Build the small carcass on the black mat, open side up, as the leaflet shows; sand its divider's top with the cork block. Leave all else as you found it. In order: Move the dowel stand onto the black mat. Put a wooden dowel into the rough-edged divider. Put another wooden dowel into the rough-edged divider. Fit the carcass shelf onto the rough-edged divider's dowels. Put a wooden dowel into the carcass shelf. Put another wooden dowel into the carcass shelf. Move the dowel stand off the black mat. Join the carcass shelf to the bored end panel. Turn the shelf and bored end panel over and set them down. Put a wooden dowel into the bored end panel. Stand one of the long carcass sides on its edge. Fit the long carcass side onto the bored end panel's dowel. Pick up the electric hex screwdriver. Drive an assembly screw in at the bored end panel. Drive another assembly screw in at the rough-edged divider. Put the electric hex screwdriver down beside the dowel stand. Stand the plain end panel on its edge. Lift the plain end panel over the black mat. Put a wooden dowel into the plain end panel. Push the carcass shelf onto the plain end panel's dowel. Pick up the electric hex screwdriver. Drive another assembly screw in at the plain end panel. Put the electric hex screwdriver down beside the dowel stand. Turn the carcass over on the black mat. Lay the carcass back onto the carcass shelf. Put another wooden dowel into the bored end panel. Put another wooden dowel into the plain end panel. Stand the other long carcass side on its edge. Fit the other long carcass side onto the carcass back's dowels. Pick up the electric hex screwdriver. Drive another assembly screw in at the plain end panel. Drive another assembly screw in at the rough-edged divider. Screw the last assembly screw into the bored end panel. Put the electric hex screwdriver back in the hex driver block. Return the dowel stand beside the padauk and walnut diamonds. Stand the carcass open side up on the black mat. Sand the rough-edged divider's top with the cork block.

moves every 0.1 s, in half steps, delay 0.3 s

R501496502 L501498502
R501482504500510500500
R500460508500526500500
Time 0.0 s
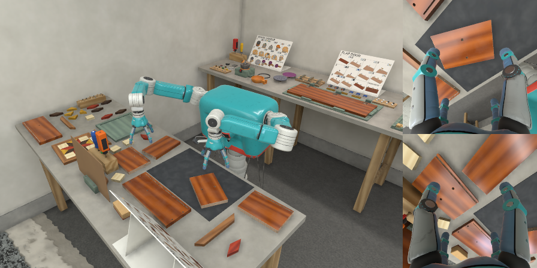C531 R415699578500600499576500435126t500427623i572500623m500572623r428500623e414657650 L510697520501600501424500565126t500573623i573500623m500427623r427500623e580655501

R499436512500544500500 L502496501
R500420515500558500500
R499412518500564500500
R498414524500564500500
R496424530502564501500e515462514
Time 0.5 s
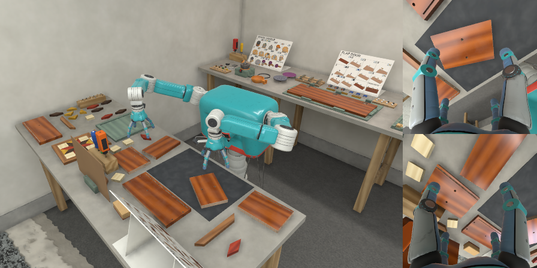C531 R414687581500600499552499415126t500427623i572500623m500572623r428500623e416651651 L510697520501600501424500565126t500573623i573500623m500427623r427500623e580655501

R495438534502564501500e517460523
R494448538500564500500e517462531
R495456542500566500500e512472534
R494462546500566500500e507482535
R494464548502564501500e511478536
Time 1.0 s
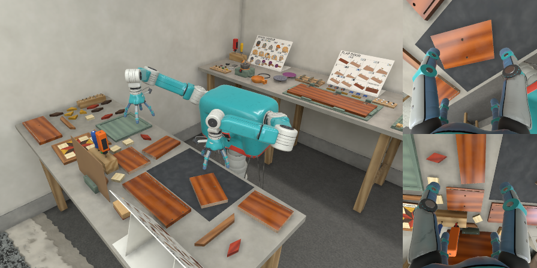C531 R413668589500600500494500400126t500427623i572500623m500572623r428500623e420641656 L510697520501600501424500565126t500573623i573500623m500427623r427500623e580655501

R493464550502564501500e515476539
R495464550500564500500e512482540
R495466550500564500500
R493466550500564500500e511486536
R495468544500558500500e514482533
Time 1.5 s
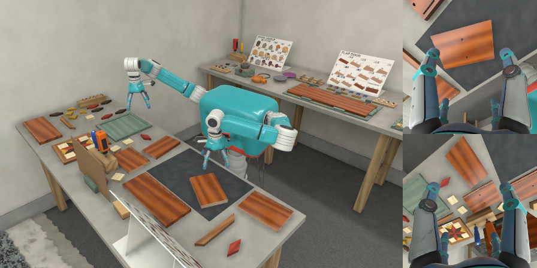C531 R411659602500600500436500423126t500427623i572500623m500572623r428500623e423635667 L510697520501600501424500565126t500573623i573500623m500427623r427500623e580655501

R497474536502548501500e512488524
R498484524502530501500
R499492510500512500500
hold
hold
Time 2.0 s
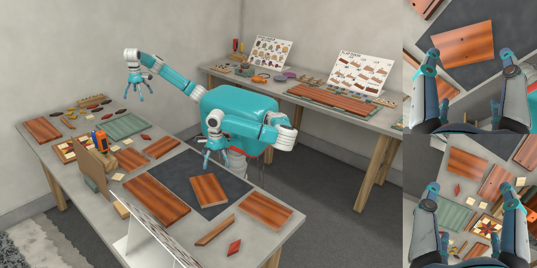C531 R410652612500600500408500461126t500427623i572500623m500572623r428500623e426632674 L510697520501600501424500565126t500573623i573500623m500427623r427500623e580655501

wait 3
R501496502
hold
hold
R501498504500502500500
R493508513499518502500
R479520526499534502500
R451522551500544500500
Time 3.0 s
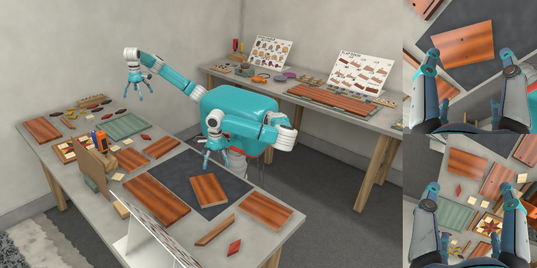C531 R410652612500600500408500462126t500427623i572500623m500572623r428500623e426632674 L510697520501600501424500565126t500573623i573500623m500427623r427500623e580655501

R431518573500548500500
R433512574500542500500
R448508557500532500500
R474502530500518500500e503502513
R491498510
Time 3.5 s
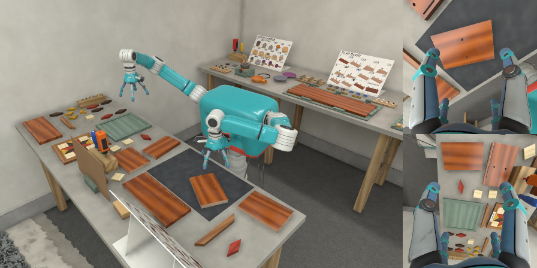C531 R398657625500600500400500497126t500427623i572500623m500572623r428500623e425638684 L510697520501600501424500565126t500573623i573500623m500427623r427500623e580655501

R501496502501500502500
hold
hold
R504468486503500497500t500504500i496500500m500496500r504500500e515464473 L513468507499504502500t500496500i496500500m500504500r504500500
R511440472506500493500t500510500i495500500m500495500r505500500e534430447 L526434513499508504500t500495500i495500500m500505500r505500500
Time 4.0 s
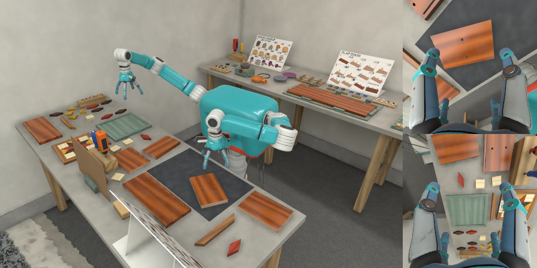C531 R392658630500600500400500508126t500427623i572500623m500572623r428500623e425638686 L510697520501600501424500565126t500573623i573500623m500427623r427500623e580655501

R540432459505500495500t500505500e542426443 L540408514498510506500t500495500i495500500m500505500r505500500
R565448449505500497500t500503500i496500500m500496500r504500500e541440455 L544390520498512506500t500496500i496500500m500504500r504500500e536444520
R585478444t500501500i496500500m500496500r504500500 L546382522499514504500t500497500i496500500m500504500r504500500e542430530
R600502441498500501500t500502500i496500500m500496500r504500500e511486497 L548382521499514504500t500497500i496500500m500504500r504500500e544426536
R606512443495500503500t500501500i500500499m500500499r500500499 L553384512499520504500t500497500e549430544
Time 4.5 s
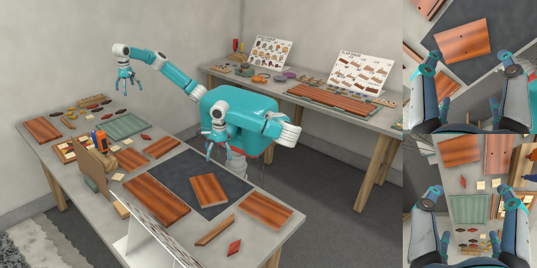C531 R398647623503600504400503508119t500435623i567500623m500567623r433500623e433624674 L516681522497600500428498570121t500567623i567500623m500433623r433500623e586646504

R606514443495500503500t500508502i486500502m500486502r514500502 L555384504499528502500t500497501i494500501m500506501r506500501e547432549
R608514441495500503500t500501500i499500500m500499500r501500500e509488482 L559388495499538498500t500487502i479500502m500521502r521500502e541438550
R603514444496500501500t500507501i487500502m500487502r513500502e507488473 L561396487498548493500t500498501i496500501m500504501r504500501e535440555
R584512454496500501500t500497499i505500499m500505499r495500499 L554418483498556491500t500503499i506500499m500494499r494500499e533438564
R565508463t500497499 L544442481498560491500e531440570
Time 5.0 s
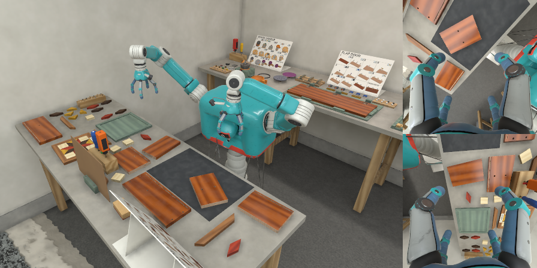C531 R425649607501600502400501508106t500440625i559500624m500559624r441500624e437620672 L530650525494600500444497583109t500562624i561500624m500440624r439500624e598627516

R540502481 L518500486497560495500i507500498r493500498e521470539
R514500495i504500499m500504499r496500499 L484562492498558499500m500497499e510508492
L467586491500550500500e499524473
L469574494500538500500
R501496502 L483542502500522500500
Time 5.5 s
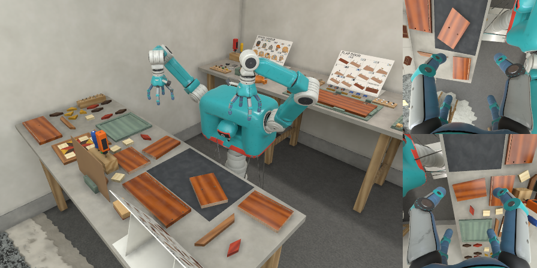C531 R443652597500600500400500508110t500437623i561500624m500561624r439500624e440617667 L540638521500600500495500600111t500563624i562500624m500438624r438500624e605617527

L495514505
hold
hold
hold
hold
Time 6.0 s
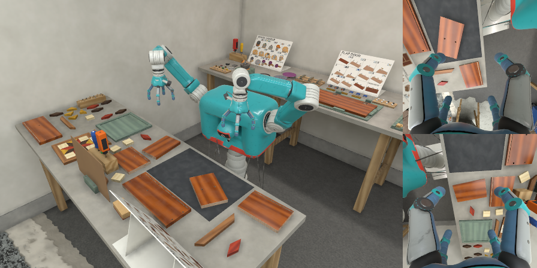C531 R443652597500600500400500508112t500437623i562500623m500562623r438500623e440617667 L534652520500600500519500598112t500563623i562500623m500437623r438500623e604620523

L502496501
L502494501
hold
L501496502
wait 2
B497500500
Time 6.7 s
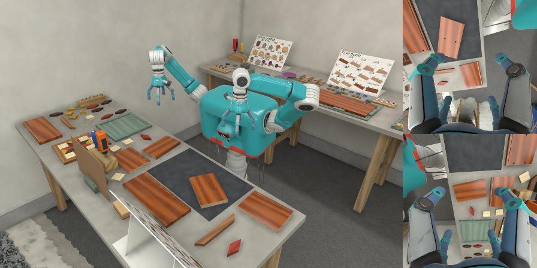C531 R443652597500600500400500508112t500437623i562500623m500562623r438500623e440617667 L534652519500600500519500598112t500563623i562500623m500437623r438500623e604620523

B487500500
B472500501
L508494510498500501500 B459500501
B453500501
B452500502
B458500502
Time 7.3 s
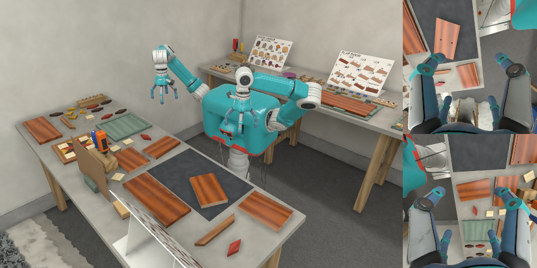C531 R450652605500600500400500508112t500437623i562500623m500562623r438500623e447617675 L542652528500600500518500598112t500563623i562500623m500437623r438500623e612620532

B471500502
hold
B496500506
B498500512
L503496503 B500500519
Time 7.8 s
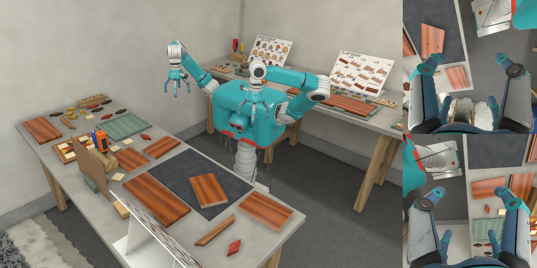C531 R463651620500600500400500508112t500437623i562500623m500562623r438500623e459617689 L554651543499600499518501598112t500563623i562500623m500437623r438500623e623620546

B501501525
R501498498 B500502532
L501500496 B501502540
B501503546
B500505551
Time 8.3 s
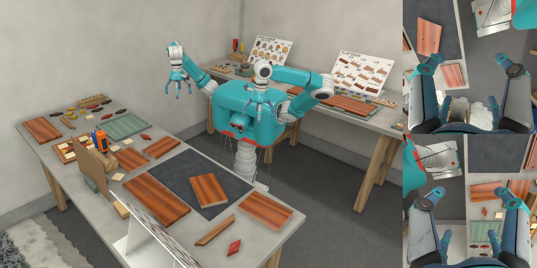C531 R465652612500600500400500500112t500437623i562500623m500562623r438500623e456617681 L562652542500600500511500599112t500563623i562500623m500437623r438500623e631620551

B500506557
B501508562
R502498499 L502498501 B501510568
B501512571
B501514573
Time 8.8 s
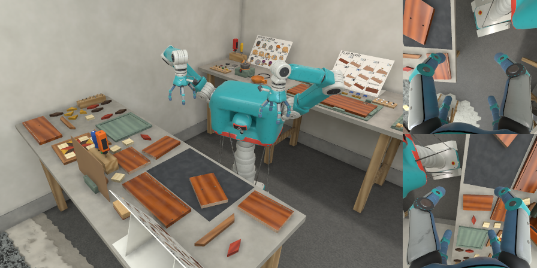C531 R473652592500600500402500480112t500437623i562500623m500562623r438500623e451617658 L583652544500600500490500600112t500563623i562500623m500437623r438500623e649620567

B502516576
B503518580
B503521578
R500498500 B503523575
B503526572
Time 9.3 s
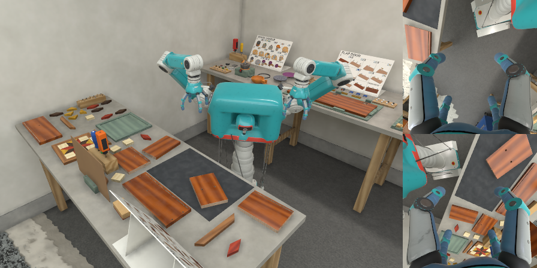C531 R493652568500600500412500452112t500437623i562500623m500562623r438500623e452617624 L611652553500600500462500592112t500563623i562500623m500437623r438500623e668620595

L502498501 B503528570
B503531569
B502533567
B502536557
B501539553
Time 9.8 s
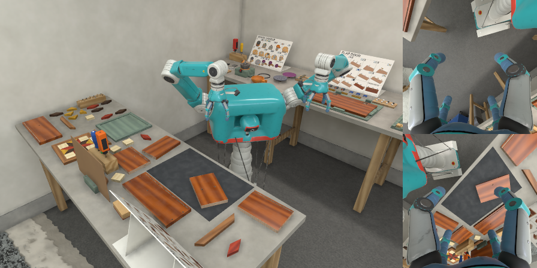C531 R521652547500600500432500427112t500437623i562500623m500562623r438500623e464617587 L638652571500600500434500575112t500563623i562500623m500437623r438500623e678620628

B501541549
B501543544
L500498500 B500546537
B499547530
B499549526
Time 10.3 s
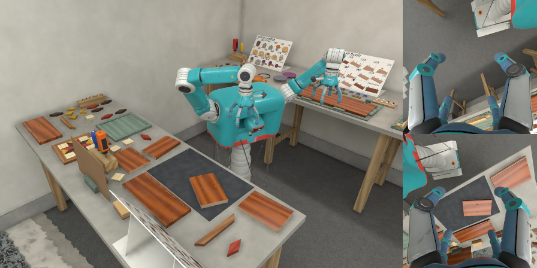C531 R548652536500600500454500411112t500437623i562500623m500562623r438500623e483617560 L655652590500600499417500555112t500563623i562500623m500437623r438500623e679620656

B498551523
B498552515
L496498499 B497553512
B496554505
B496555501
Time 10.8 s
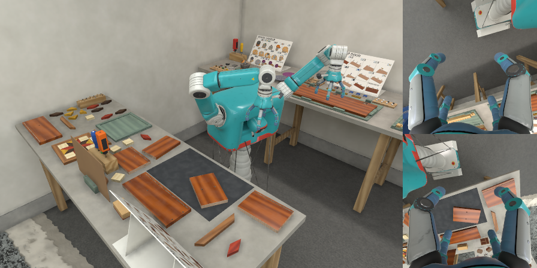C531 R564652532500600500467500406112t500437623i562500623m500562623r438500623e496617547 L662652602500600500410500543112t500563623i562500623m500437623r438500623e676621670

R495498503 B494555502
B489555498
B481553512
R499496504 B474551524
B467551524
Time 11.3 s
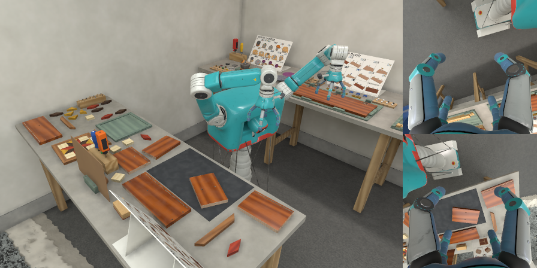C531 R561652533500600500464500407112t500437623i563500623m500562623r438500623e492617550 L661652599500600500411500545112t500563623i562500623m500437623r438500623e676620667

B460550524
B454549524
B448548523
B442547523
B437546523
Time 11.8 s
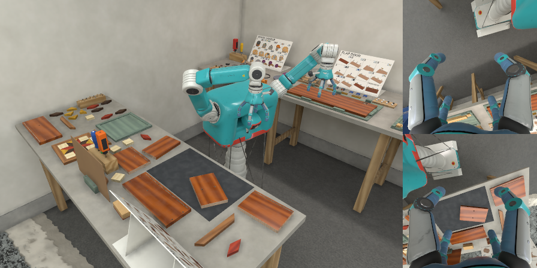C531 R551652547500600500464500407112t500437623i563500623m500562623r438500623e484617564 L651652613500600500411500545112t500563623i562500623m500437623r438500623e667620682

B433545523
B429544523
B426543522
B424541522
B424540522
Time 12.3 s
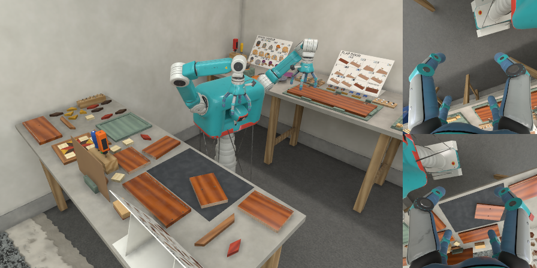C531 R534652574500600500464500407112t500437623i563500623m500562623r438500623e466617591 L634652640500600500411500546112t500563623i562500623m500437623r438500623e650620708

B422539522
B423538522
B425536522
B426535521
B429534521
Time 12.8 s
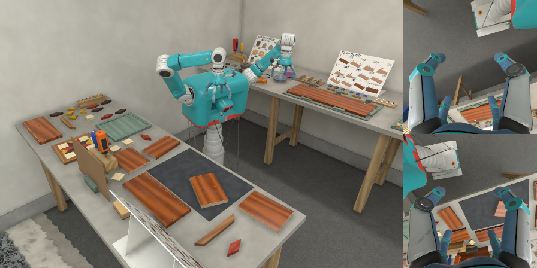C531 R512652607500600500464500407112t500437623i563500623m500562623r438500623e445617624 L612652673500600500411500546112t500563623i562500623m500437623r438500623e629620741

B433533522
B438532522
B443531522
B448531522
B456530521
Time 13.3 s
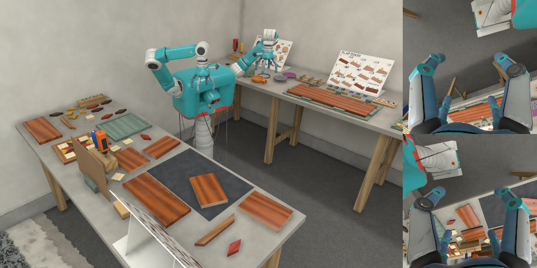C531 R493652636500600500464500407112t500437623i563500623m500562623r438500623e426617653 L594651702500600499411501546112t500563623i562500623m500437623r438500623e610620769

B463530521
B469529522
B477529522
B484529522
L501498498 B491529521
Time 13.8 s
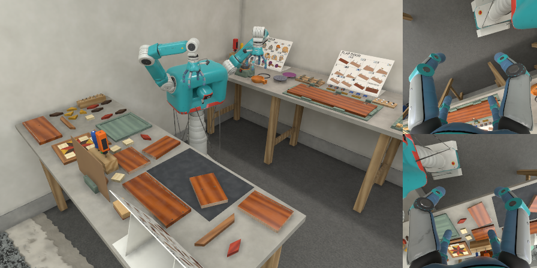C531 R482652653500600500464500407112t500437623i563500623m500562623r438500623e415617670 L583652718500600500411500546112t500563623i562500623m500437623r438500623e599620786

B495529513
B496530490
R494498500 L496498499 B495530470
B495529459
L498496501 B495527455
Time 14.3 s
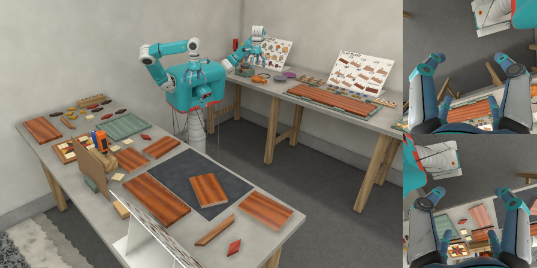C531 R484652655500600500465500406112t500437623i563500623m500562623r438500623e415617671 L583652722500600500410500544112t500563623i562500623m500437623r438500623e598620790

B495526444
R498498499 L499498498 B495525434
B495522432
B495519434
R502498501 B495517428
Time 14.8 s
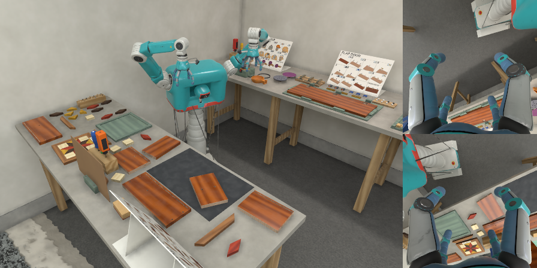C531 R461652659500600500447500415112t500437623i563500623m500562623r438500623e398617688 L572652704500600500421500562112t500563623i562500623m500437623r438500623e601620768

B496514424
L496498499 B497512423
B497509425
B497507427
B498504432
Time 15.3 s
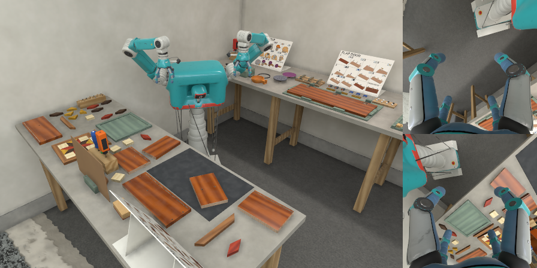C531 R434652670500600500426500433112t500437623i563500623m500562623r438500623e381617716 L553652684500600500441500581112t500563623i562500623m500437623r438500623e598620737

B499502439
B500500444
B500498452
B501496461
L501498502 B501495471
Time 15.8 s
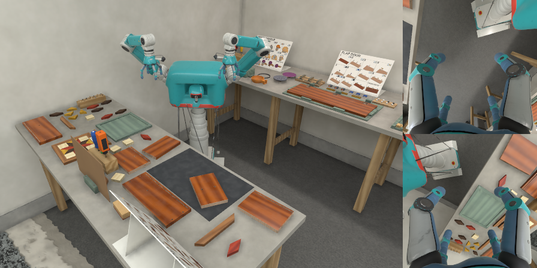C531 R414652686500600500412500452112t500437623i563500623m500562623r438500623e373617743 L533652670500600500462500593112t500563623i562500623m500437623r438500623e589620711

L502498501 B501494481
hold
R501496502 L503496505
hold
hold
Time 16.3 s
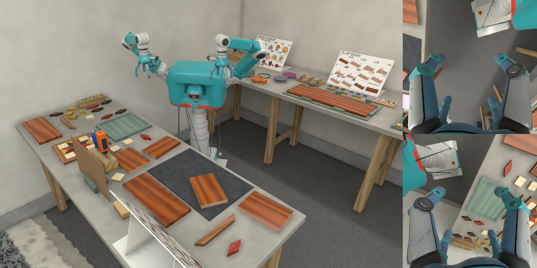C531 R407652692500600500408500461112t500437623i563500623m500562623r438500623e372617753 L524652666500600500471500596112t500563623i562500623m500437623r438500623e584620701

L500498500
hold
hold
R501496502
hold
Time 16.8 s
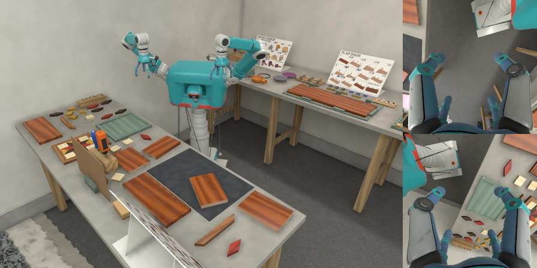C531 R407652692500600500408500461112t500437623i563500623m500562623r438500623e372617753 L524652665500600500471500596112t500563623i562500623m500437623r438500623e584620701

hold
R473510518500504500500 B500500500
R443524535500508500500
R416536546500510500500e430552548
R402542557500512500500
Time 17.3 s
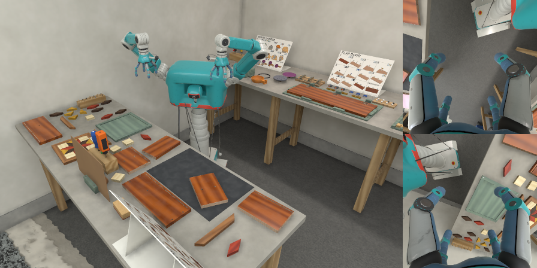C531 R405653693500600500407500462112t500437623i563500623m500562623r438500623e370618754 L524652665500600500471500596112t500563623i562500623m500437623r438500623e584620700

R397546562500514500500
R394546559500512500500
R394548559500512500500
R396546560501514502500
R397546562501514502500
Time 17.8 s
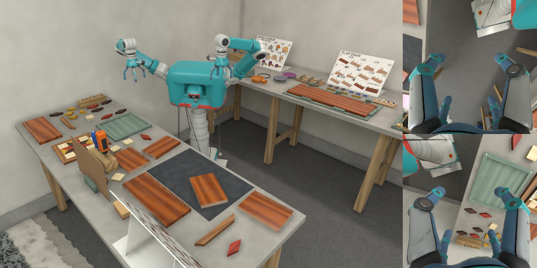C531 R378665708501600500404501473112t500437623i563500623m500562623r438500623e351635771 L524652665500600500471500596112t500563623i562500623m500437623r438500623e584620701

R398546560500514500500
R396546560500512500500
R396546560501512502500
R396546560501514502500e504546557
R394546559500514500500e511526554
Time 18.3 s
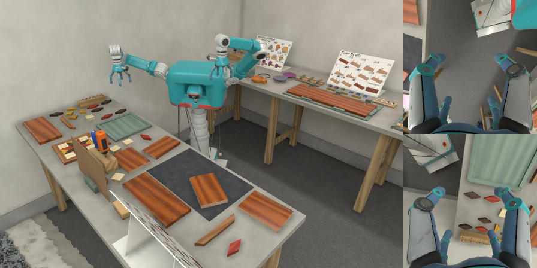C531 R349679724501600500401501485112t500437623i563500623m500562623r438500623e343658789 L524652666500600500471500596112t500563623i562500623m500437623r438500623e584620701

R396546560500514500500e514512549
R396546560499514502500e516498541
R396546558499512502500e515492531
R396546558499512502500e507498514
R394546557499514502500
